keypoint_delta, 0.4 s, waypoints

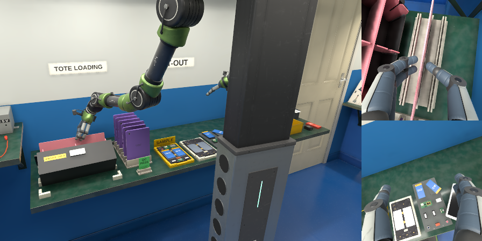R 252 424 1519, -20 76 62, 97 5 25, 126, tips 0 -75 146, 12 74 147, -12 74 147. L -514 592 1211, -38 85 -36, -55 10 83, 16, tips 0 17 145, 12 -16 147, -12 -16 147. Base. Camera 1542, 1 37 93, 100 -3 0

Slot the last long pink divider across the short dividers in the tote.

R500500500 L532446459530511495523506502t500500500i500499500m500500500 B500500500
